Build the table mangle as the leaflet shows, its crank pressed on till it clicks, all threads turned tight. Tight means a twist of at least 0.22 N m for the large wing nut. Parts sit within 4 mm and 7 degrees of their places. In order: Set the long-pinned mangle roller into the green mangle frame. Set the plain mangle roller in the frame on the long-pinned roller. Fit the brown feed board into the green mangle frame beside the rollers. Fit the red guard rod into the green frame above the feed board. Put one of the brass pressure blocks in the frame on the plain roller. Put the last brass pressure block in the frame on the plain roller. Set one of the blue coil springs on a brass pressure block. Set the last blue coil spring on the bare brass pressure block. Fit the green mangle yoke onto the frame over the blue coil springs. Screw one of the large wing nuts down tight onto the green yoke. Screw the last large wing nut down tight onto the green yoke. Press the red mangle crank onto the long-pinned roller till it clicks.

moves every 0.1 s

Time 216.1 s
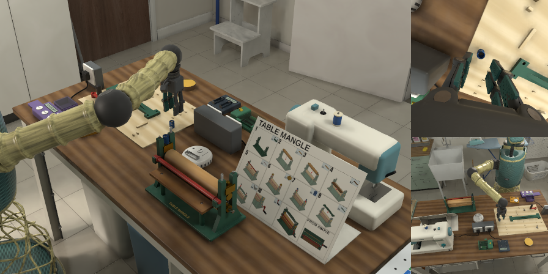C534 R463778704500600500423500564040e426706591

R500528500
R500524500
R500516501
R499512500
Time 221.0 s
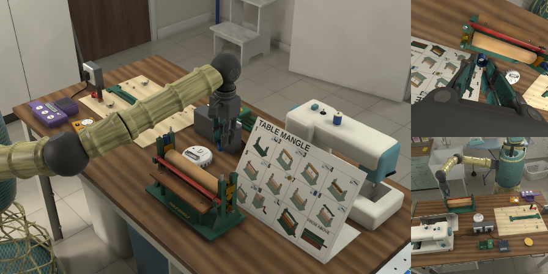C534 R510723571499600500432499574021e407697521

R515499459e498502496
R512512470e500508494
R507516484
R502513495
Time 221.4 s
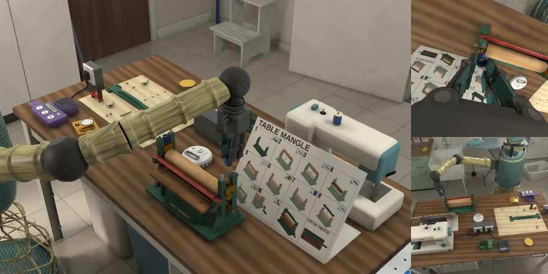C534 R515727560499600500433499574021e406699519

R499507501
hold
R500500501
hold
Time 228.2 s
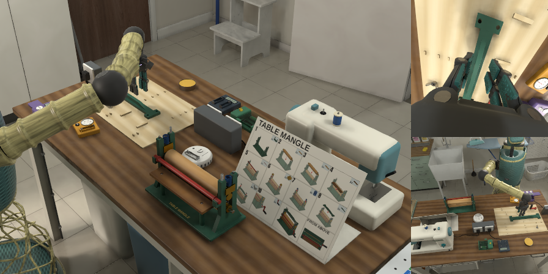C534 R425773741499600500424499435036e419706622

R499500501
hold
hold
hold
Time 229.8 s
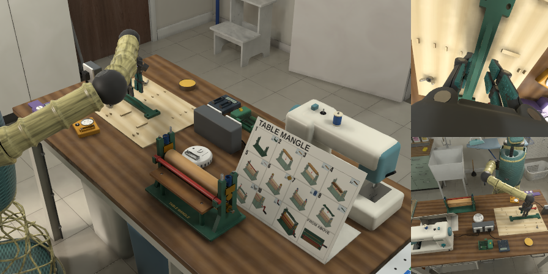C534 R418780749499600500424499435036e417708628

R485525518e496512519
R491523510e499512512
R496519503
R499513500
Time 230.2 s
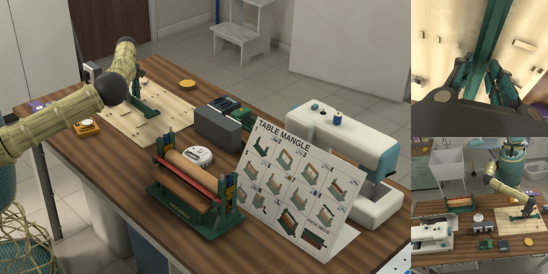C534 R414789753499600500424499435036e416713634

hold
R500500500
R500499500500500500464
hold
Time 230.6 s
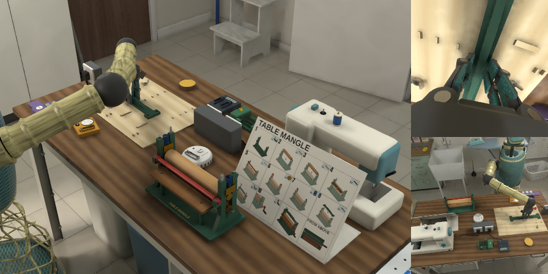C534 R414790753499600500424499435022e417714634

hold
hold
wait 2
R500493500
R500485500
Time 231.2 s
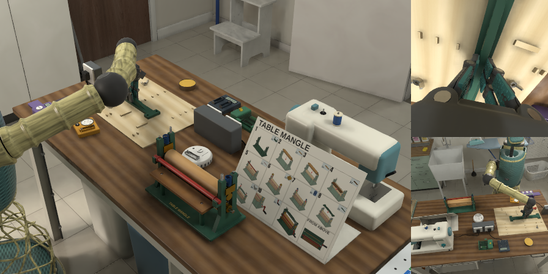C534 R415789753499600500424499435014e416713634

R500473500e497489499
R500463498e496485497
R503455491e497479489
R508451481e500476479
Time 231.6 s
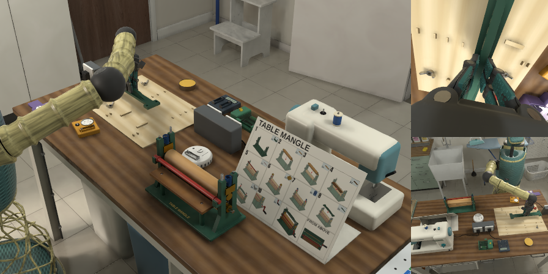C534 R415775751499600500424500435014e415707631

R514455467e505478467
R519464455e509482456
R522471449e510486450
R523474447e509488449
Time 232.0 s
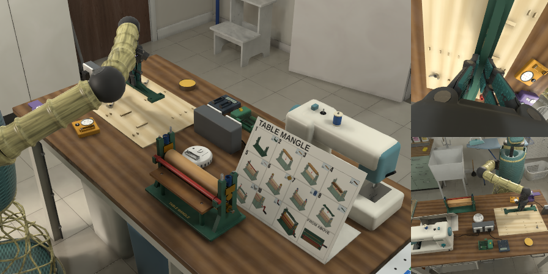C534 R423759733499600501424500435014e418699613

R523475447e507490449
R523476447e505491450
R523477447e503493451
R523476447e501494451
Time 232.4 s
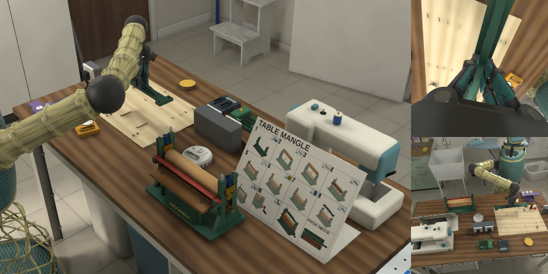C534 R433749710499600501424500435014e421695590

R523475447e499495453
R523475447e497495454
R523476447e496496455
R523476447e495498456
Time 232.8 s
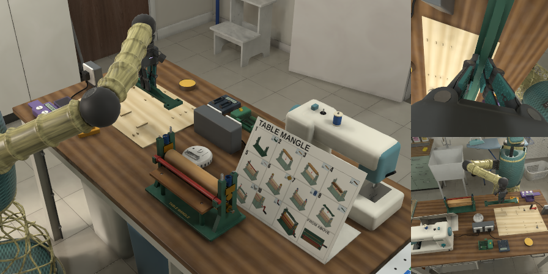C534 R443738686499600501424500435014e420693569

R523478447e494500457
R524479446e492501458
R524481445e491502459
R524483445e491504460
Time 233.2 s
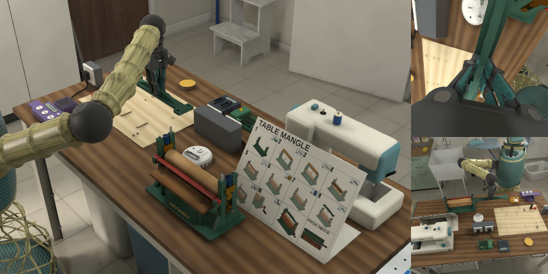C534 R454730662499600501424500434014e417694550

R524485445499499500500e491505462
R525487445e486497464
R525488444e482493464
R524489444500501500500
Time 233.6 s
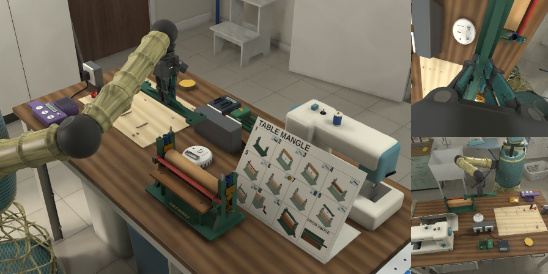C534 R464725638499600501425499434014e411693534

R524492444e482496468
R525494443e482496471
R524493443
R524494444e485497477
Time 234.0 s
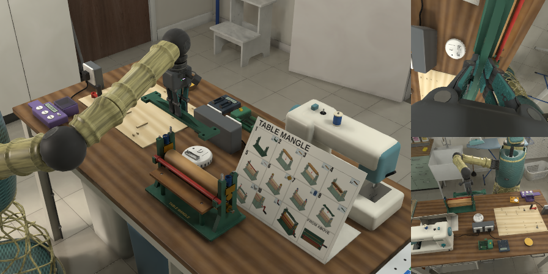C534 R475722612499600501425500434014e404694520

R525496444e485497479
R523499446500500500500e490505480
R519510456e495512482
R515522469499500500500
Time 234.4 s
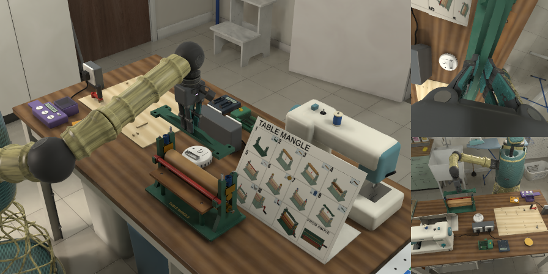C534 R485724589498600502425500434014e399696511

R508522484
R502515496
R499506500
hold
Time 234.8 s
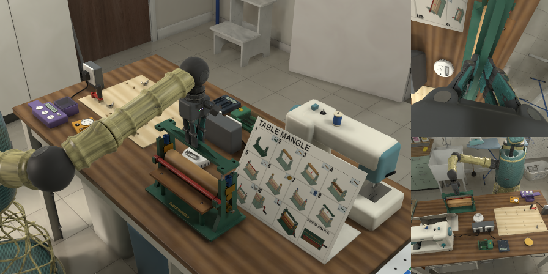C534 R487732585498600501425499434014e399699508

hold
hold
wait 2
R499497502
R498497502
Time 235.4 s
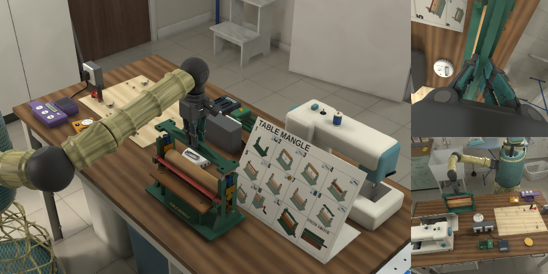C534 R487732585498600501425499434014e399699508

hold
hold
hold
hold
R499499501
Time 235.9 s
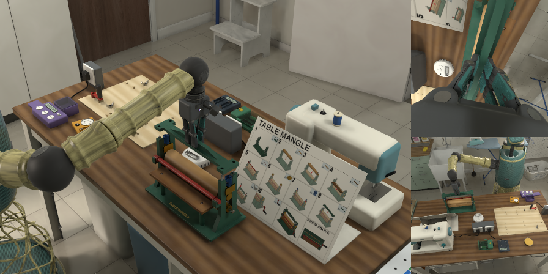C534 R487732585498600501425499434014e399699508

R499502501
R499503501
R499503501
R499503501
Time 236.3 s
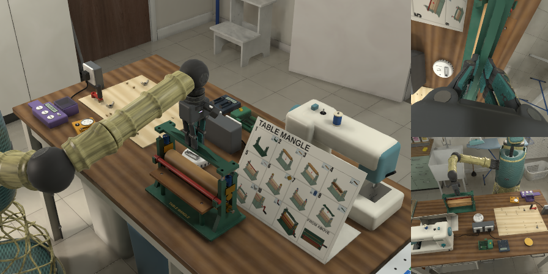C534 R487734585498600501425499434014e399699508

R499503500
R499503500
R499503501
R499503501
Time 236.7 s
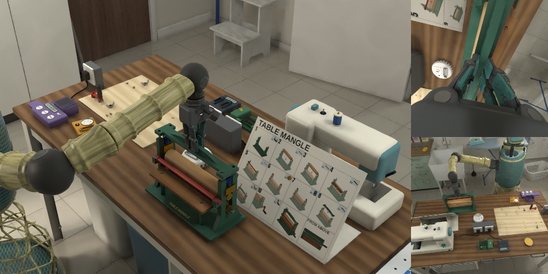C534 R487737585498600501425499434014e399700507

R499503501
R499503501
R499503501
R499503501e501505498
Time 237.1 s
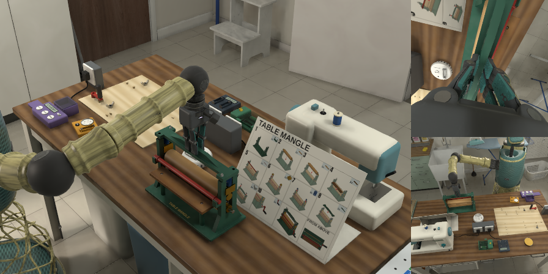C534 R487739585498600501425499434014e399701507

R499502501
hold
R499498501500500500500
hold
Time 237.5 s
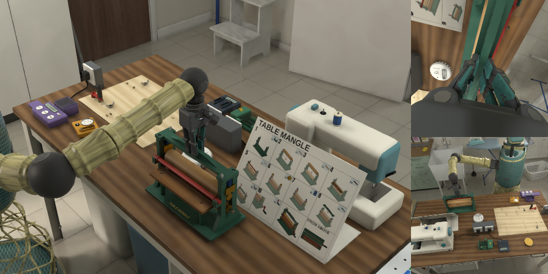C534 R487740585499600500425499434014e399702506

hold
hold
R499498500
hold
R499499499
hold
hold
hold
R499498501
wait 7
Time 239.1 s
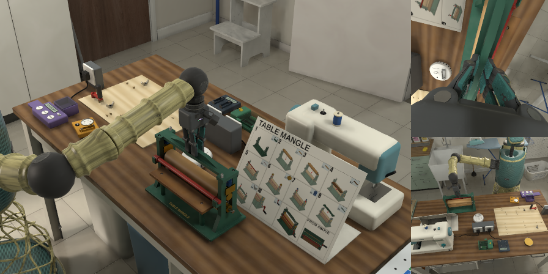C534 R487740585499600500425499434014e399702506

R499499501500500500516
hold
hold
R500500500
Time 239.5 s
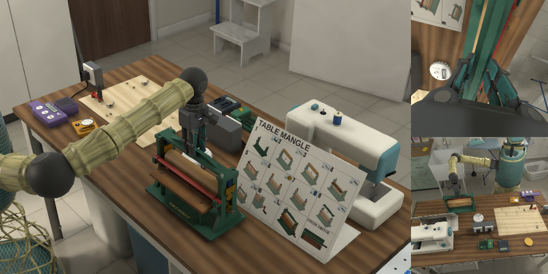C534 R487740585499600500425499433030e399702506

hold
hold
R499498501
R500493501
R500486501
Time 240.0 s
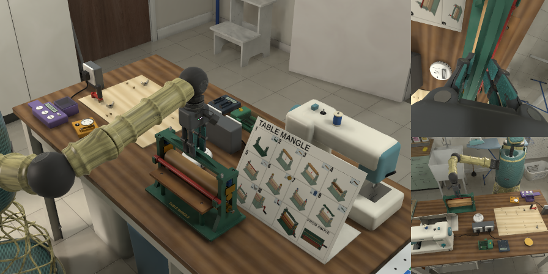C534 R487740585499600500425499433030e399702506

R499476502
R496468505500501500494
R490470516500505500500e500487510
R483478528500508500500e501488511
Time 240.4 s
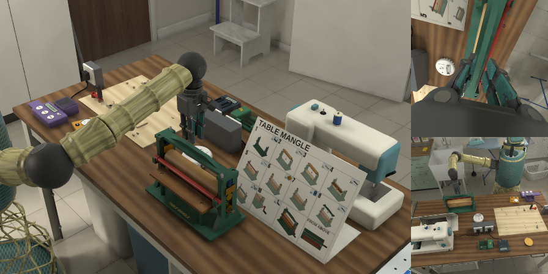C534 R485727588499600501423500436024e399696510

R476490540499511500500e502487513
R471499548499513500500e502487514
R468505551500514500500e503488516
R468507551500514500500e504488517
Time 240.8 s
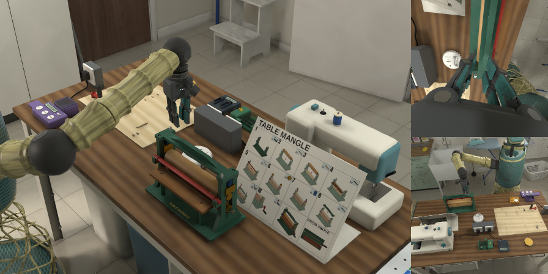C534 R473726608499600500412499452024e400691516

R469508551501514500500e505487520
R469509552501514500500e505487522
R468510552501514500500e505487525
R469510551500514500500e505486527
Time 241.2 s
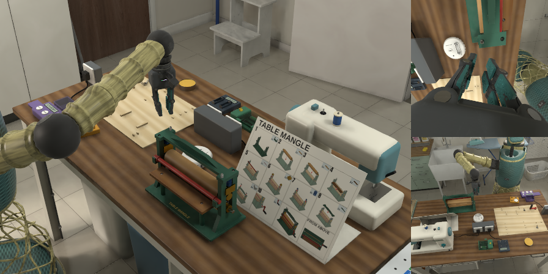C534 R461729628500600500405500469024e402685526

R469511550500515501500e506485530
R470512551501515500500e505485532
R469513551501514500500e504486534
R469513550501514500500e504487536
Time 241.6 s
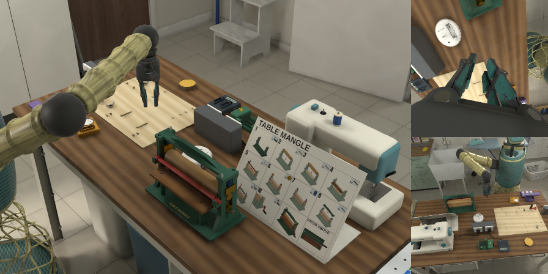C534 R446735653500600500400500494024e404678541

R470514550501514500500e504487538
R470514551501514500500e503487541
R470514551500514500500e501487544
R469514550500514500500e499488545
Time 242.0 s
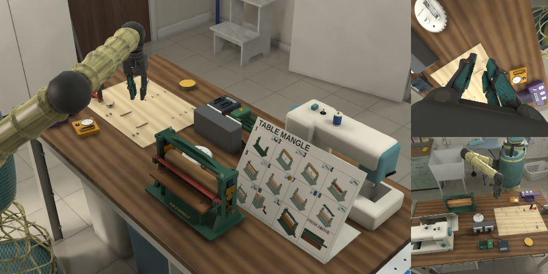C534 R432741675500600499401500515024e405671559

R470514550501514500500e498489546
R470514550501514500500e496489547
R470514550501514500500e495490549
R470514551501514500500e493492550
